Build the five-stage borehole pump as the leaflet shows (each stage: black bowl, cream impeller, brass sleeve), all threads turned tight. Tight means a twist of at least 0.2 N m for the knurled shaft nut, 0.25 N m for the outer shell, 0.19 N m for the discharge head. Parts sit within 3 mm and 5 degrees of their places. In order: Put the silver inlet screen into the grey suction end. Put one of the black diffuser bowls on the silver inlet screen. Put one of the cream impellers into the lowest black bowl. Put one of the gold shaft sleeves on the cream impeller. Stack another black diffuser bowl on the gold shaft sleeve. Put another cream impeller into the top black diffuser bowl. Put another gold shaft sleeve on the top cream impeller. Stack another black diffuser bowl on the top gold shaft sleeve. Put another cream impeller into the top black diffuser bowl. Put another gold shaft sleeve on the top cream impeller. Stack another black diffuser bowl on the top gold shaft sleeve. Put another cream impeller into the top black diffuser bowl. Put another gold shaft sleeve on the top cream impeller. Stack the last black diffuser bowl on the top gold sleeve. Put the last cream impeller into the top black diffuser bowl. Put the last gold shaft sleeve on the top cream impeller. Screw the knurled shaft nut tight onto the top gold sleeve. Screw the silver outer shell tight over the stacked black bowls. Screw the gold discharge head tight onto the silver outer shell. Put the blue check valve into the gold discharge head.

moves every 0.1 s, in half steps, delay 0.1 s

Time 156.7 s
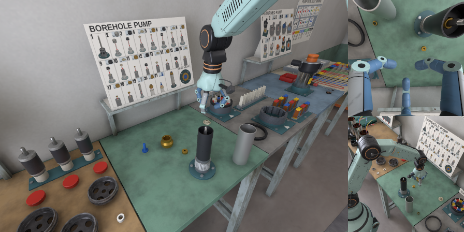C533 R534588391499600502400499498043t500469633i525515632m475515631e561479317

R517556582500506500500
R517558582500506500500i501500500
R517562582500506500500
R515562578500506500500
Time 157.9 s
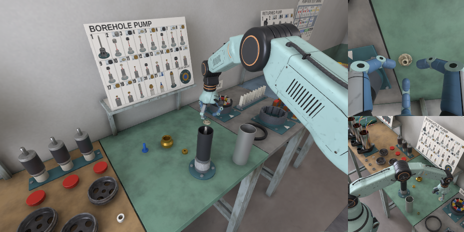C533 R544626435500600499400500508048t500468633i528516633m472516633e560526357

R498506502
hold
hold
hold
R500524500
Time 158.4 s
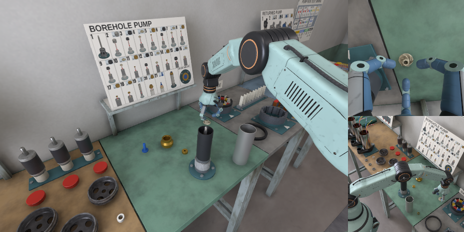C533 R544628435500600500400500508048t500468633i528516633m472516633e560528358

R500546500
R500548500
R500534500
R500518500
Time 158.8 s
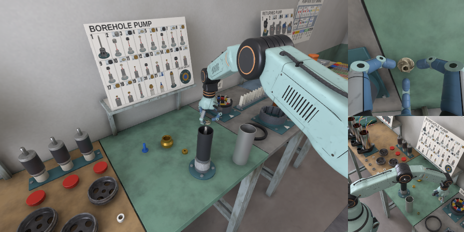C533 R544635435500600500400500508048t500468633i528516633m472516633e560533359

R500506500
hold
hold
Rt500504500i496498500m504498500
hold
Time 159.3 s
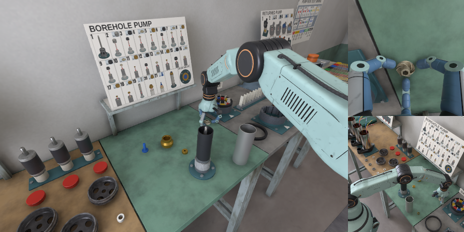C533 R544638435500600500400500508048t500468633i528516632m472516633e560534360

Ri496498500m504498500
Rt500506500i496498500m504497500
Rt500506500i496498500m504497500
Ri496498500m504497500
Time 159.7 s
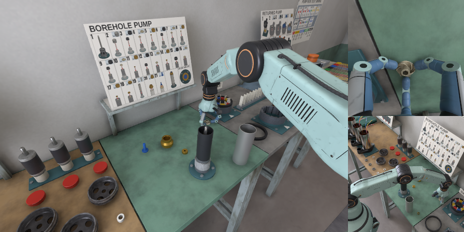C533 R544638435500600500400500508038t500473633i523514632m477514633e560534360

Rt500499499i499499499m501499499
Rt500501498i497497498m504498498
Rt500504497i494496496m507496496
Ri493496496m507496496
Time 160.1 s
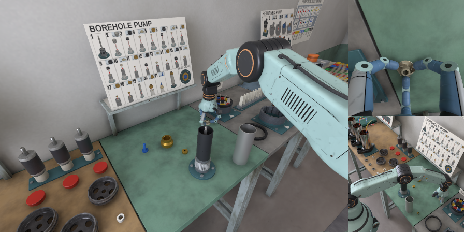C533 R544638435500600500400500508034t500475632i522512632m479512632e560534360

hold
hold
R500484500
R500464498
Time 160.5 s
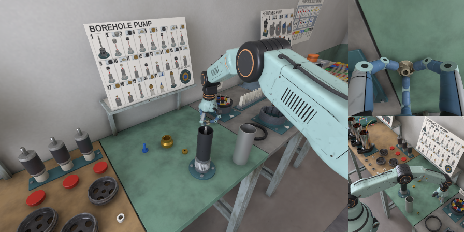C533 R544637435500600500400500508033t500475632i521512632m480512632e560534360

R498444486500498500500
R494436472498496500500
R489428456498496500500
R487426440500496500500i495497497m504497497
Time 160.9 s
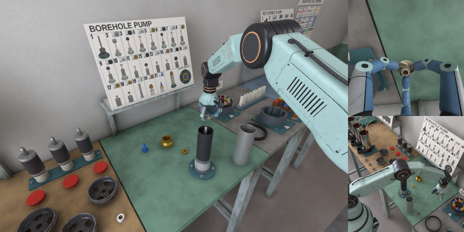C533 R542623429500600500400500506033t500475632i521512632m479512632e559519354

R487426430500494500500i496497498m504497498
R485430424498494500500i495497497
R483434422498492500500i494496497m505496497
R483440422498492500500
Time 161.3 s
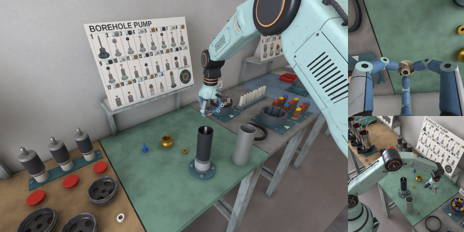C533 R539609416500600501400500502033t500475632i521512632m479512632e559503344

R483442418498492500500
R483442416498492500500
R481446416498492500500
R481448412498494498500
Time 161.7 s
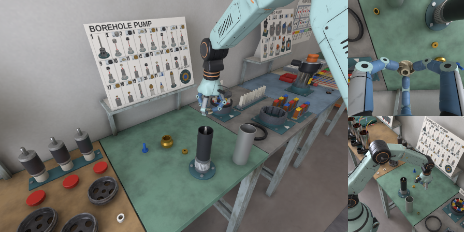C533 R536596398500600501400500496033t500475632i521512632m479511632e559488329

R481452412496494498500
R481452412496492500500
R481456410498494500500
R481462412498494500500
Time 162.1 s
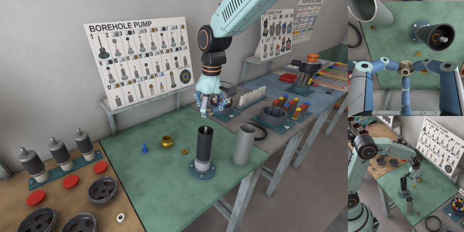C533 R531585378500600501400500490033t500475632i521512632m479511632e561476313

R481470420
R483480432498496500500
R489494450
R493506468
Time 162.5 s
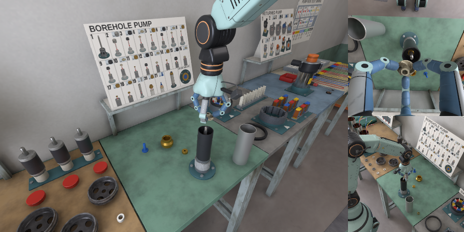C533 R528580362500600501401500487033t500475632i521512632m479511632e565470299

R496508484i496496498m504498498
Rt500503498i497496498m503498498
hold
Rm503498499
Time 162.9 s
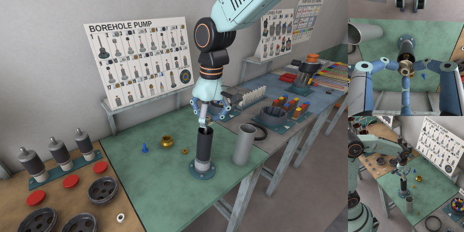C533 R527581359500600500401500487033t500475632i521512632m479511632e566469297

Ri497497498
hold
hold
R498514502502496492500
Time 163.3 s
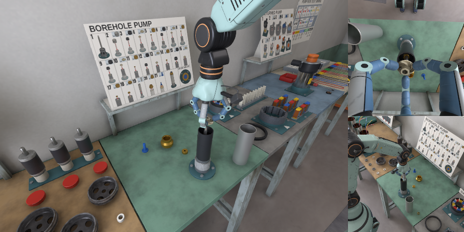C533 R527581359500600500401500487033t500475632i521511632m479511632e565469297

R496528502502494484500
R496530502502496488500
R498526500
R500522498
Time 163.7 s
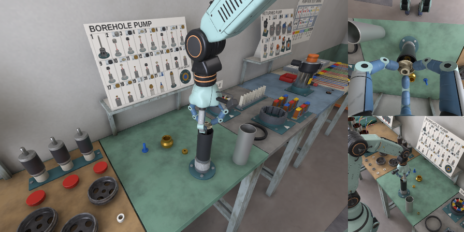C533 R527586359508600501402508484033t500475632i521511632m479511632e562471300

R500520500
R500512500
hold
hold
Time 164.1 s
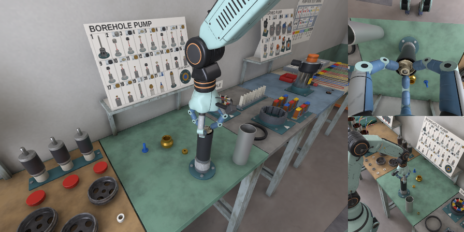C533 R527589359508600501402508484033t500475632i522511632m480511632e561472302

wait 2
R500498502t500502499i498498499m501499499
R500494502t500501500i499500500m500499500
R500480502500498500500t500498500i502501500m498501500
R504468504500496500500t500495500i504502500m496502500
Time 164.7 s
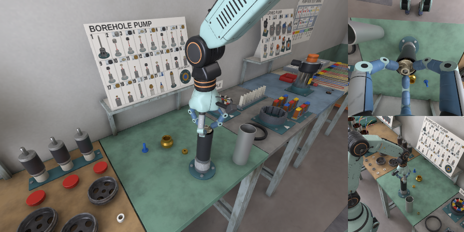C533 R527588359508600501402508484033t500474632i522512632m479511632e561472302

R516470524498486500500m495503500
R531482548496476502500i503502500m496503500
R543504565494474504500
R549522575494474504500i500501500
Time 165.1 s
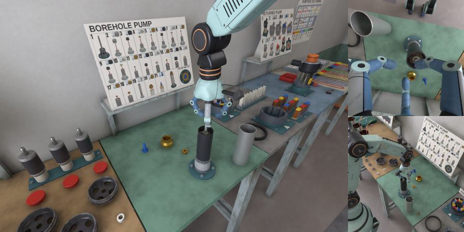C533 R531583366506600500404506471043t500470632i526514632m475514632e563471302

R551534575496474506500t500501500
R553542573496474506500i500501500
R553548571494474506500
R555554569494474506500
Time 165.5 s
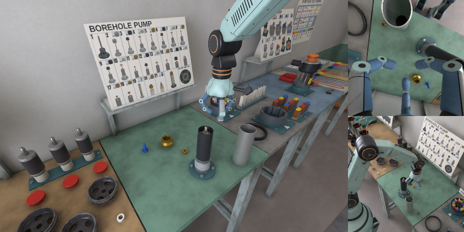C533 R543591382502600496412500453043t500470632i526515632m474515632e563477315

R557558563494474506500
R561560553494474508500
R565564539494474508500
R568568523496474506500
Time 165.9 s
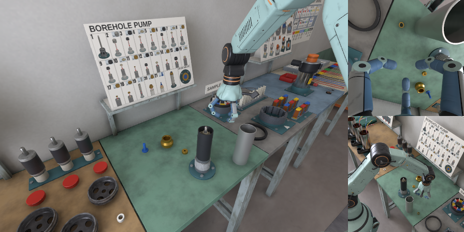C533 R556604395497599490423491436043t500471632i526515632m474515632e566487331

R566568499496482504500
R562566479498490504500
R551560465
R541550461500502500500
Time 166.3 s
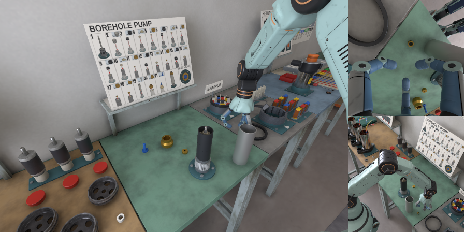C533 R570619394494599487432487428043t500471632i526515632m474515632e572494340

R527536466500506500500
R518526472500506500500
R508514484
hold
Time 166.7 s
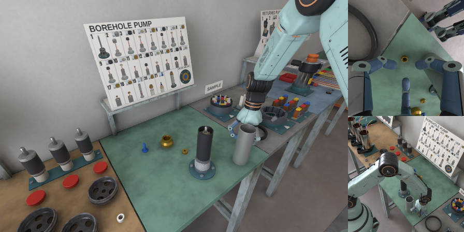C533 R575627387494599487429486430043t500471632i526515632m474515632e575495341

hold
hold
hold
R502524500t500506500i496498500m504498500
R502548500
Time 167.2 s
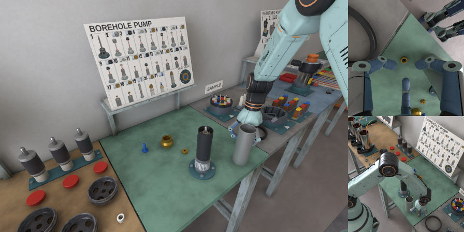C533 R575627387494599487429487431043t500471632i526515632m474515632e575495341

R500548500i496498500
R500536500t500503500i496498500m504498500
R500518500t500499500i498499499m502499499
Rt500505497i491494495m510495495
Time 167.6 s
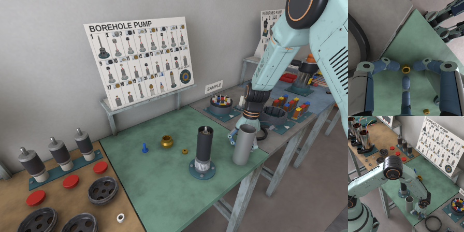C533 R576637386494599487429486431032t500477632i521512632m479512632e575501346

Rt500500499i497498499m503498499
Rt500506497i491495495m509495495
Rt500498501i502501502m498501502
Rt500502502i499500503m500500503
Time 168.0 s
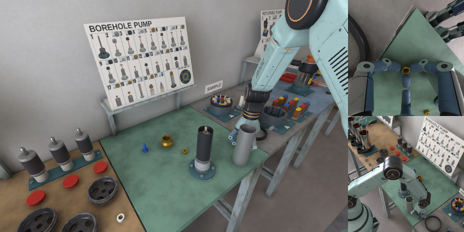C533 R576637386494599487429487431018t500480630i514508629m486508628e575502346

Rt500502503i500500504m500500504
Rt500504501i498499502
Rt500505501i496498501m504498501
Rt500505500i496497500m504498500
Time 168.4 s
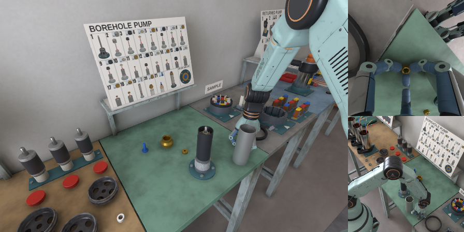C533 R576637386494599487429487431018t500483632i514508633m486508632e575502346

Rt500504500i498499500m502499500
Rt500501499i498498498m502498498
Rt500502497i495497496m505497496
Rt500504496i492495494m508495494
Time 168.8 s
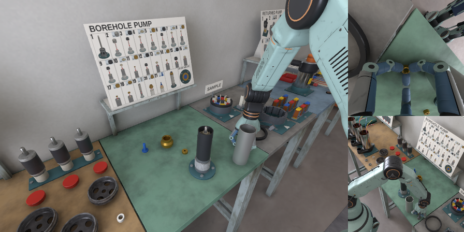C533 R576637386494599487429487431014t500485633i513507633m487508633e575502346

Ri493496495m507496495
hold
hold
R496486508
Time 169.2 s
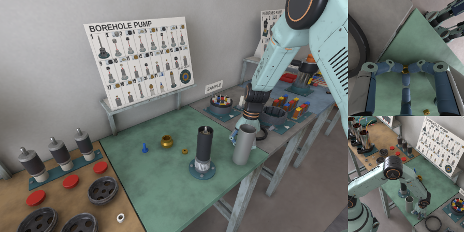C533 R576637386494599487429487431013t500485632i512507632m488507632e575502346

R488472516
R475462532
R461456545
R449442545
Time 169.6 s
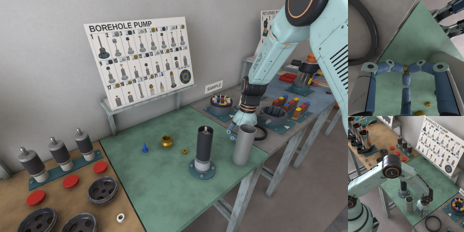C533 R572630392494599487429487430012t500485632i512507632m488507632e574500345

R439430537
R434424519m505495497
R434422499
R438424477
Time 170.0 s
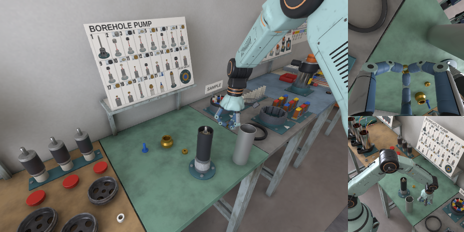C533 R556612398494599487429487430012t500485632i512506632m488507632e567494339

R439424463
R441428451
R445430441
R449436433
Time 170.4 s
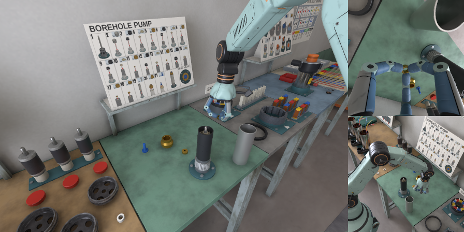C533 R545598389494599488429487430012t500484632i512506632m488507632e564486329

R451440427
R453446423
R455450421i494498497
R461462425
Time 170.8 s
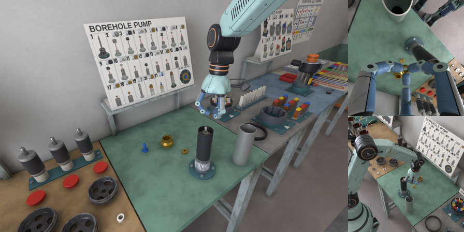C533 R534585373494599488429487430012t500484632i512506632m488507632e563476313

R469474434
R477492450
R485506466
R494508486m504495496
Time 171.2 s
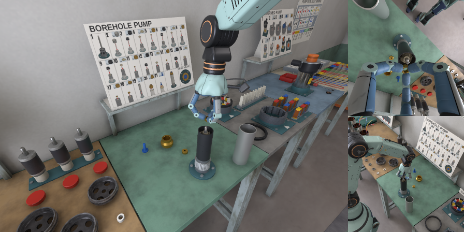C533 R527581359494599488429487430012t500484632i512507632m488507632e565471302

hold
R500500500
hold
hold
R500512500498500498500
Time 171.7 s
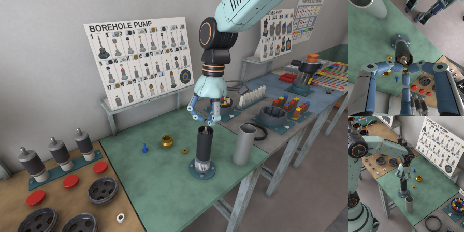C533 R527581358494599487429486430012t500484632i511507632m488507632e564471302

R500524498494500496500
R500526498
R500522500
R500518500
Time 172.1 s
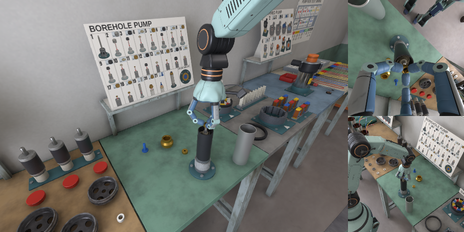C533 R527586358496599484429486431012t500484632i511507632m488506632e562473305

R500516500
R500510500
Rt500505496i495496496
hold
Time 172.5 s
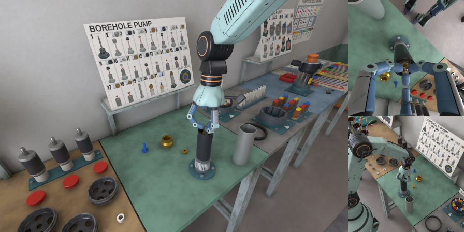C533 R527589358496599484429486431012t500484632i511507632m488506632e562473306

hold
hold
R500498500t500503498i497498498m502498498
R500494500t500501500i499500500m501500500
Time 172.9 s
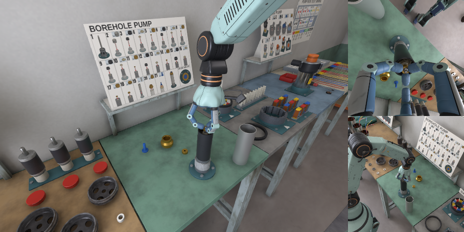C533 R527589358496599484429486431012t500484632i512506632m488506632e562473306

R500480502t500498500i502501500m498501500
R500470506500498498500t500495500i504502500m496502500
R500474530502490498500t500489501i511506500m490506500
R499486558502480500500t500492500
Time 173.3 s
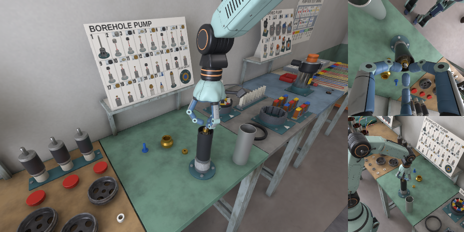C533 R527584359496599485430486429018t500481632i514508632m486508632e563473305

R495512576504466500500t500495500i507504500
R489536582508454500500
R481558568508448500500
R475574554510444500500
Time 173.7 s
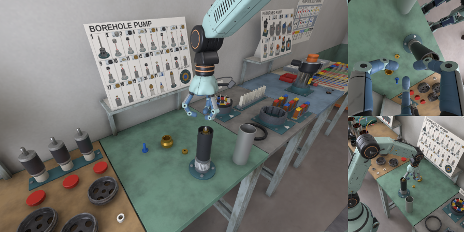C533 R526588376500599488453489412036t500474632i522513632m478513632e559478315

R471582536510444502500
R468590523510442504500
R466592509510444506500
R466588497508448506500
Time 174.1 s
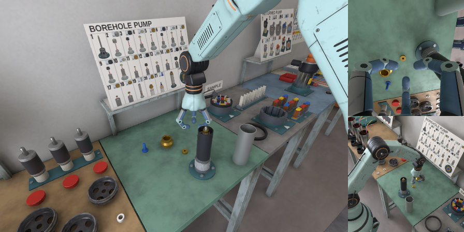C533 R518609383502600495500495400036t500474632i523513632m478513632e549490328

R470580490508458504500
R474570488506468504500
R478556486504480504500
R484540490502492502500
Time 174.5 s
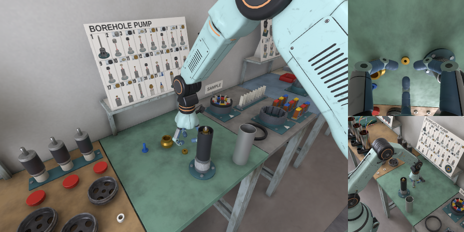C533 R513624381501600499524499403036t500474632i523513632m478513632e545496331

R492520494
R498506498
hold
hold
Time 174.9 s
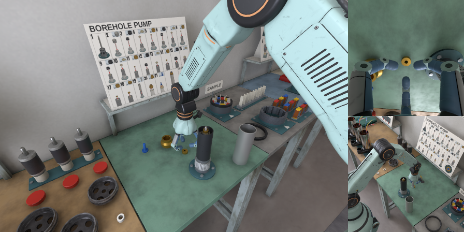C533 R512628380500600500525500403036t500474632i523513632m478513632e542499332

hold
R500524500
R500548498
R500548500
R500534500
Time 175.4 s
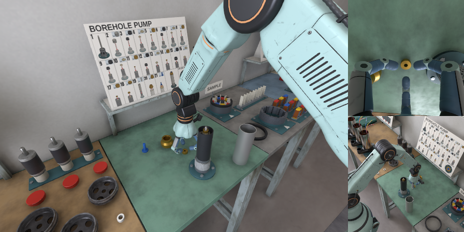C533 R512633380500600500525500403036t500474632i523513632m478513632e541502335

R500518500
R500506500
hold
hold
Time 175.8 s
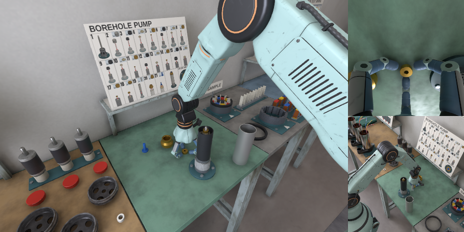C533 R512638380500600500525500403036t500474632i523513632m478513632e540505336

Rt500506500i496498500m504498500
hold
Rt500505500i496498500
Rt500503500i496498500m504498500
Rt500503500i496498500m504498500
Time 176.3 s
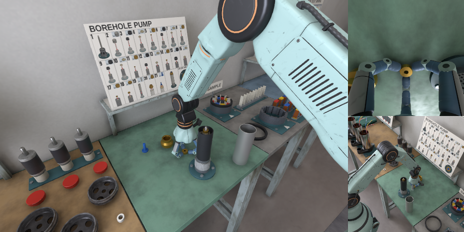C533 R512638380500600500525500403026t500480633i518510632m482511632e540505336

Ri496498500m504498500
Rt500498500i500501500m501499500
Rt500500498i497499498m502498498
Rt500503498i495497497m505497497
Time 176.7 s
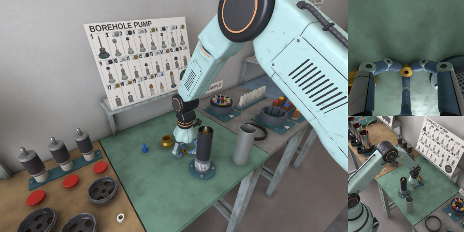C533 R512638380500600500525500403023t500480633i517510633m483510633e540505336

Rt500504498i494496496m506497496
Rt500503499i496497498m504498498
Ri496498498
hold
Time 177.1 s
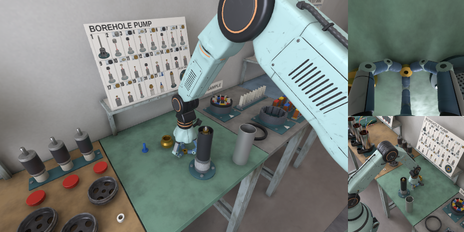C533 R512638380500600500525500403021t500481632i516509632m484509632e540505336

hold
R500482500i495498497
R500460500m504498497
R502438498500498500500m505498497
R502420496t500503498
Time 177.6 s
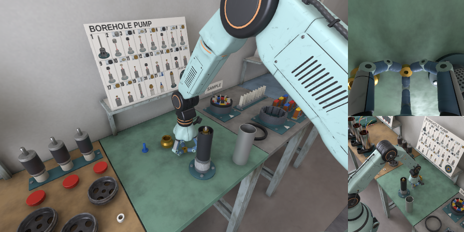C533 R512633380500600500525500403021t500481632i516509632m484509632e541502335

R504408494500498500500i495498497
R506400492500496500500t500504498i494497497m505497497
R508396490498496500500m506497497
R512396486498496498500
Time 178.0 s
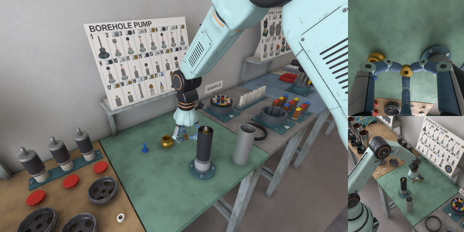C533 R512614379500600501527501404021t500481632i516509632m484509632e547490326

R516400480500496498500
R520402470500496500500
R529408458498496500500i493497496
R537426449498496498500
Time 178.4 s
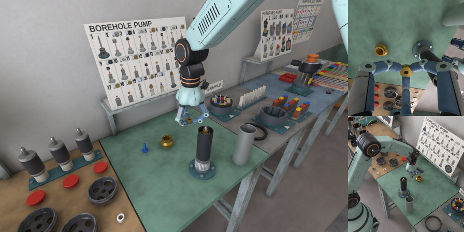C533 R516591375499600501530501405020t500482632i516509632m484509632e555478313

R543450441498496498500
R541482441
R531504455498498500500
R520514474
